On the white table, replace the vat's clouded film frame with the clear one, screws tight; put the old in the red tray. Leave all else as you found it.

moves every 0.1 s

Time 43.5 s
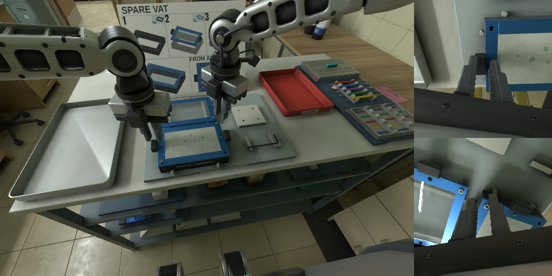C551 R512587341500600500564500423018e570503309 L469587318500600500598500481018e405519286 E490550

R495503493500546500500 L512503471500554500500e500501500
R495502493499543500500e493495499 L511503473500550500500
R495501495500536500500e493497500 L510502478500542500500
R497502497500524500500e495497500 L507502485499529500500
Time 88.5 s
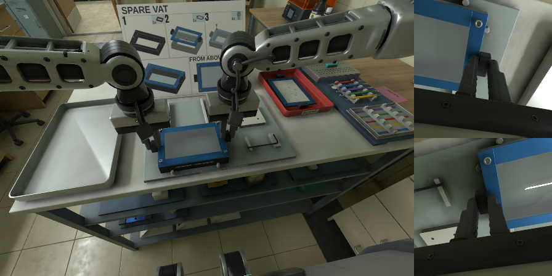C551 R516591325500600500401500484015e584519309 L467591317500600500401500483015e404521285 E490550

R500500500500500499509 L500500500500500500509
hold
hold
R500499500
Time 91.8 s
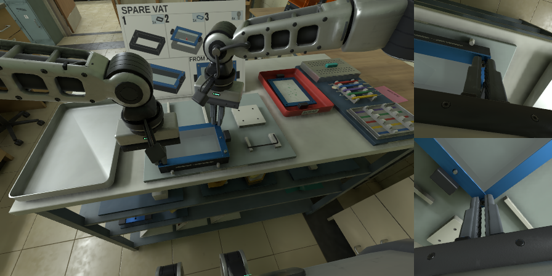C551 R509591337500600500409500542007e575518312 L474591305500600500400499493007e406519286 E490550

R500500500500560500500 L499500499500561500500e500501500
R500500500500560500500 L499500500500561500500
R500500500500561500500e498493499 L499500500500560500500
R500500500500561500500 L499500500500560500500e498500499
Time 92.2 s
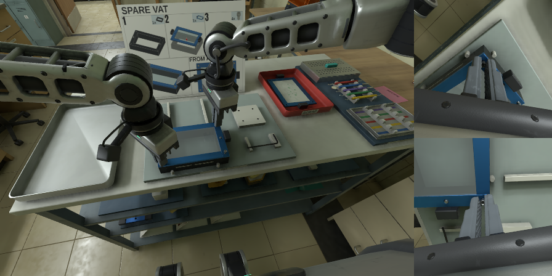C551 R509591337500600500476500597007e574516312 L474591305500600500432500574007e406521286 E490550

R500500500500560500500 L499500500500560500500
R500500500500560500500 L499500500500560500500
R500500500500560499500 L499500500501561500500e498501499
R500500500500561499500 L499500500501561500500
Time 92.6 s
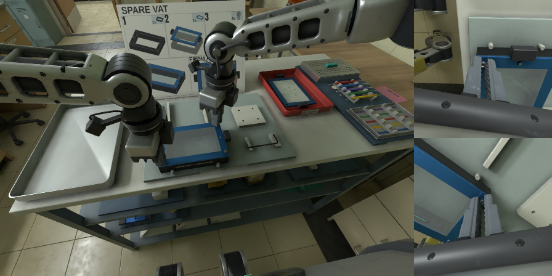C551 R509591337500600500561500580007e573514312 L474591305501600500515500599007e405521286 E490550

R500500500500561500500e496491499 L499500500501560501500
R500500500500560500500 L499500500500560501500
R500500500500560500500 L499500500500561500500
R500500500500560500500 L499500500500560500500e498501499
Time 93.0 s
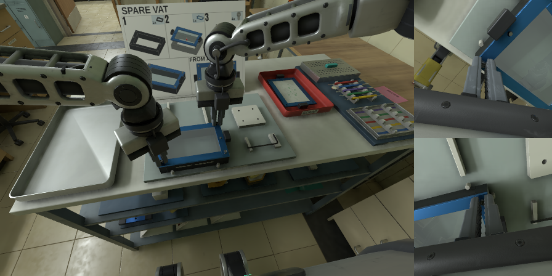C551 R509591337499600500600501502007e572511311 L474591305501600500587500549007e405523286 E490550

R500500500500561499500 L499500500501560500500
R500500500500561499500e493489498 L499500500501561500500e500499500
R500500500500560500500 L500500500500561500500
R500500500500560500500 L500500500500560500500
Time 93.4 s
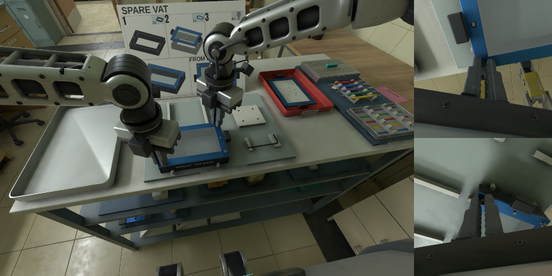C551 R509591337500600500564500423007e570507310 L474591305501600500593499463007e405523286 E490550

R500500500500561500500 L500500500500560500500e500500500
R500500500500557500500 L500500500500556500500
R500500500500535500500 L500500500500536500500
R500500500500513500500
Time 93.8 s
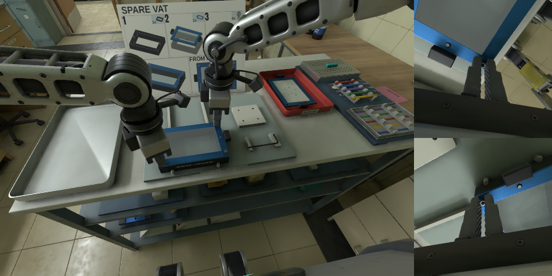C551 R509591337500600500494500400007e568504310 L474591305500600500543499410007e405523286 E490550

L500500500500502500500
hold
R500500500500495500510 L500500500500496500510
R500500500500475500507 L500500500500475500507
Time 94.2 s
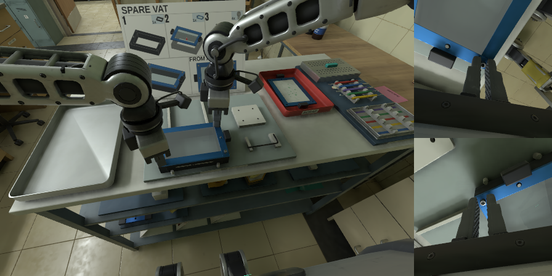C551 R509591337500600500495500400017e568504310 L474591305500600500543499410017e405523286 E490550

R500500500500453499500 L500500500500453500500e501496500
R500500500500442500500 L500500500500442500500
R500500500500439500500e505508502 L500499500500440500500
R501500500500439500500 L500500500500439500500
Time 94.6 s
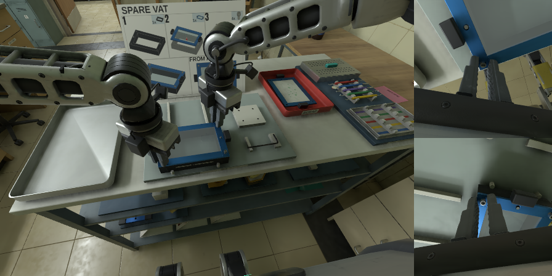C551 R509591337500600500567500426014e570507310 L474591305501600500594499466014e405522286 E490550

R500500500500440500500 L500500500500439500500
R500500500500440500500 L500500500500439500500e501497500
R500500500500439500500 L500500500500440500500
R500500500500439500500e502506501 L500500500499440500500
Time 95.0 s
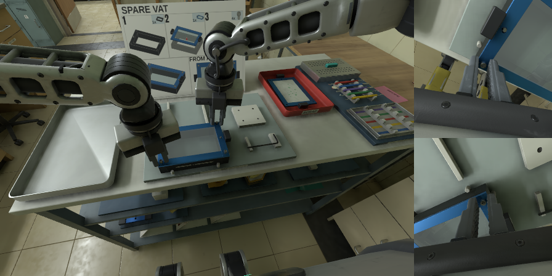C551 R509591337500600500600500506014e572511311 L473591305500600501585499553014e405521286 E490550

R500501500500440500500 L500500500499439500500
R500500500500440500500 L500500501500439500500e503496501
R500500500500440500500 L500500500500440500500
R500500500500439500500 L500500500500440500500
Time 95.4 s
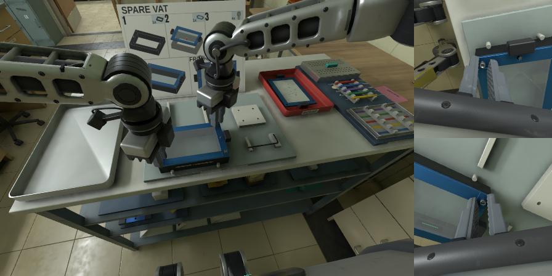C551 R509591337500600500558500582014e573514312 L474591305500600501512499599014e405521286 E490550

R500500500500439500500 L500500500500440500500
R500500500500440500500e502504500 L500500500500440500500e502497501
R500500500500440500500 L500500500499439500500
R500500500500440500500 L500500500499439500500
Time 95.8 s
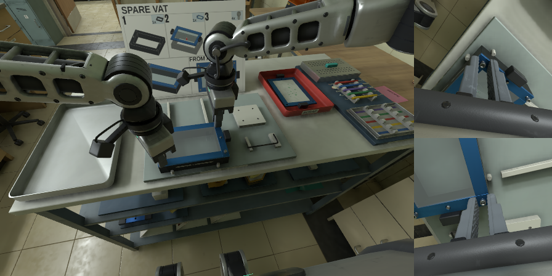C551 R509591337500600500483500599014e574516312 L473591305500600501438499579014e406520286 E490550

R500500500499440500500 L500500500500440500500e501497500
R500500500500439500500 L500500500500440500500
R500500500500439500500e501502500 L500500499500439500500
R500500500500440500500 L500500500500439500500
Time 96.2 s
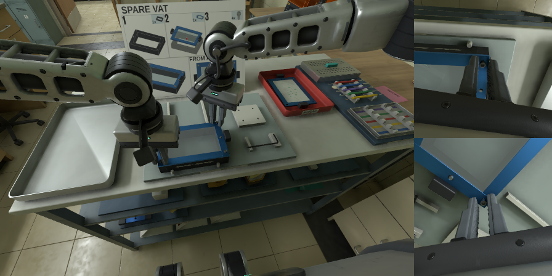C551 R509591337500600500407500538014e575519312 L473591305500600500401500489014e406519286 E490550

R500500500500440500500 L500500500500440500500e501496500
R500501500500439500500 L500500500500440500500
R500500500500448500486 L500500500500448500486
R500500500500490500500 L500500500500489500500
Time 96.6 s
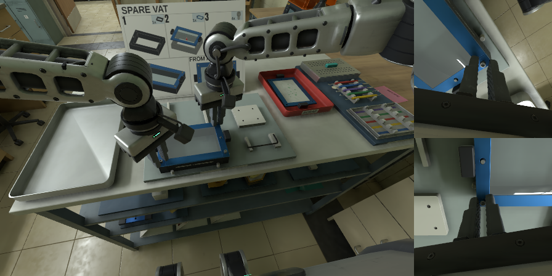C551 R509591337500600500411500455007e575521312 L474591305500600500443500418007e406518286 E490550

R500500500500534500500e498495500 L500500500500534500500e500500500
R500500500500556500500 L500500500500556500500
R500500500500560500500 L500500500500560500500
R500500500500560500500 L500500500500561500500e500500500
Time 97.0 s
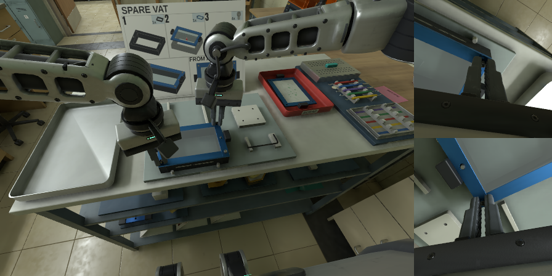C551 R509591337500600500400500509007e575519312 L474591305499600500408499460007e406519286 E490550

R500500500500561500500 L499500500500561500500
R500500500500561500500e499493499 L499500500500560500500
R500500500500560500500 L499500500500560500500
R500500500500560500500 L499500500500561500500
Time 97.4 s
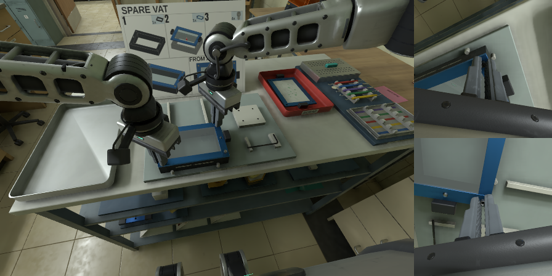C551 R509591337500600500455500589007e574517312 L474591305500600500417500556007e406520286 E490550

R500500500500561500500 L499500500500561501500e500499500
R500500500500561500500 L499500500500560501500
R500500500500560500500e497492499 L499500500500560500500
R500500500500560500500 L499500500500560500500
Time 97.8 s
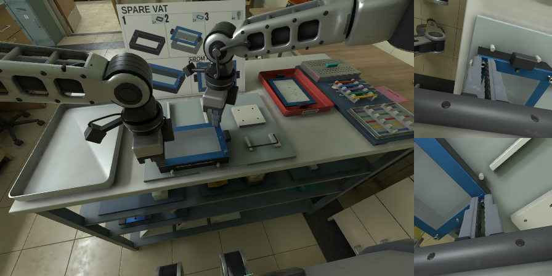C551 R509591337500600500542500591007e573515312 L474591305500600500493500600007e406521286 E490550

R500500500500560500500 L499500500501561500500e498501499
R500500500500560500500 L499500500501561500500
R500500500500561500500 L499500500501560500500
R500500500500561500500e496491499 L499500500500560500500e500500500
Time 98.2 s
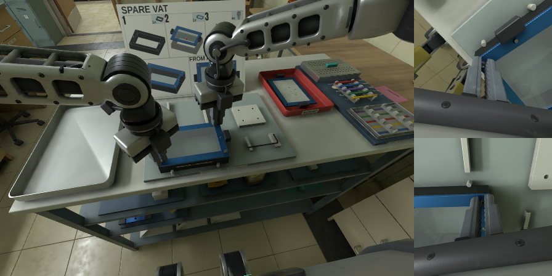C551 R509591337500600500597500524007e573512311 L474591305501600500574499568007e405522286 E490550

R500500500500560500500 L499500500500560501500
R500500500500560500500 L500500500501560500500
R500500500500561500500 L500500500500561500500e500501500
R500500500500561500500e494490498 L500500500500561500500
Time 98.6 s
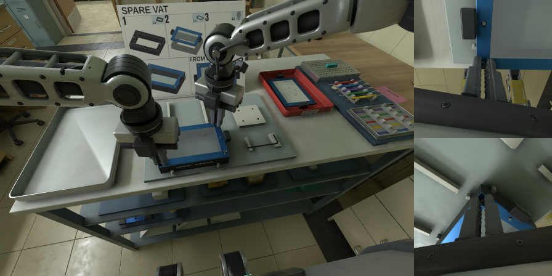C551 R509591337500600501586501448007e571509311 L474591305501600500600499496007e405523286 E490550

R500500500500560500500 L500500500500560500500
R500500500499560500500 L500500500500560500500
R500500500499556500500 L500500500500557500500e500500500
R500500500500536500500 L500500500500536500500
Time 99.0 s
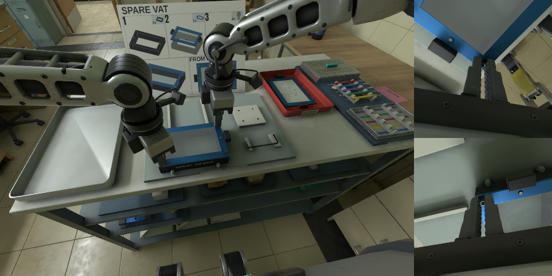C551 R509591337500600500504500400007e568505310 L474591305500600500551500414007e405523286 E490550

L500500500500513500500
hold
hold
R500500500500475500510 L500500500500475500510
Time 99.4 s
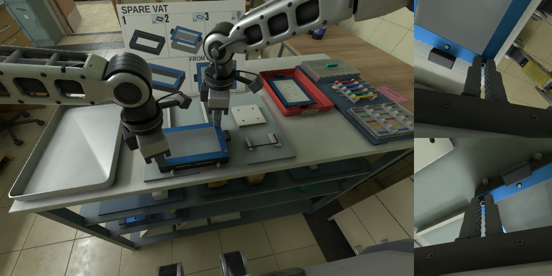C551 R509591337500600500493500400007e568504310 L474591305500600500541500409007e405522286 E490550

R500500500500450500507e503506502 L500500500500450500507
R500500500500441500500 L500500500500440500500
R500499500500440500500 L500500500500440500500e501497500
R500500500500439500500 L500500500500440500500
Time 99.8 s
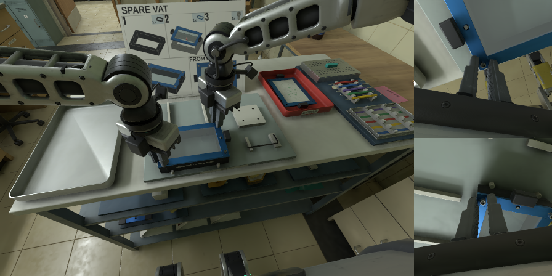C551 R509591337500600500567500425014e570508311 L474591305500600500594500466014e405522286 E490550

R500500500500439500500 L500500500500439500500
R500500500500440500500 L500500500500439500500
R500500500500440500500e503506501 L500500500500440500500e501497501
R500501500500440500500 L500500500500440500500
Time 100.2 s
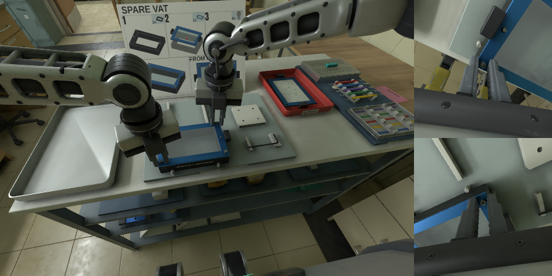C551 R509591337500600500600500506014e572511311 L474591305500600501585499553014e405522286 E490550

R500500500500439501500 L500500500500439500500
R500500500500439500500 L500500500500439500500e500497500
R500500500500440500500 L500500500500440500500
R500500500500440500500 L500500500499440500500
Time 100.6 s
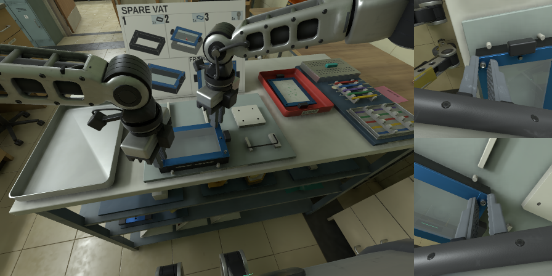C551 R509591337500600500558500582014e573515312 L474591305500600501512499599014e405521286 E490550

R500500500500440500500e502504500 L500500500499440500500e502497501
R500500500500439500500 L500500500500439500500
R500500500500439500500 L500500500500439500500
R500500500500440500500 L500500500500440500500e500498500
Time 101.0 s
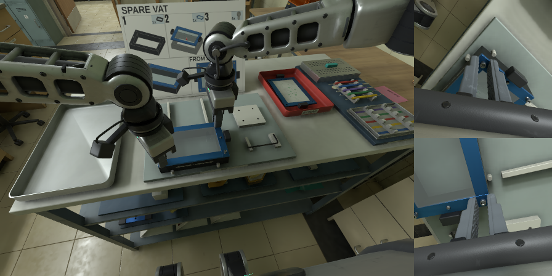C551 R509591337500600500472500596014e574517312 L474591305500600500429500571014e406521286 E490550

R500500500500440500500 L500500500500440500500
R500500500500440500500e501502500 L500500500500440500500
R500501500499440500500 L500500500500439500500e501497500
R500500500499439500500 L500500500500439500500
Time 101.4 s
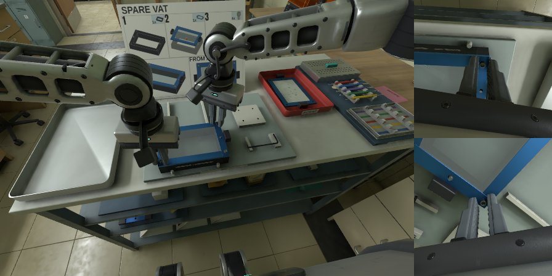C551 R509591337500600500408500538014e575519312 L474591305499600500401499489014e406519286 E490550

R500500500500439500500 L500500500500440500500
R500500500500440500500 L500500500500440500500e501496500
R500500500500448500486 L500500500500448500486
R500500500500489500500 L500500500500489499500
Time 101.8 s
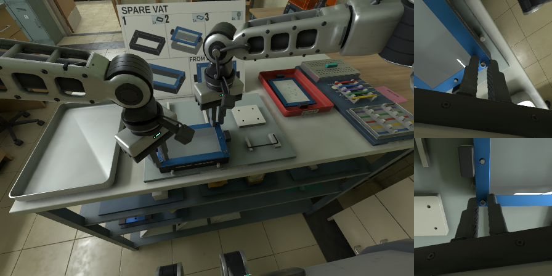C551 R509591337500600500411500455012e575521312 L474591305499600500443499418012e407518287 E490550

R500500500500534500500e498496500 L500500500500534499500
R500500500500556500500 L500500500500556500500
R500500500500560500500 L500500500500560500500e502501501
R500500500500561500500 L500500500500561500500
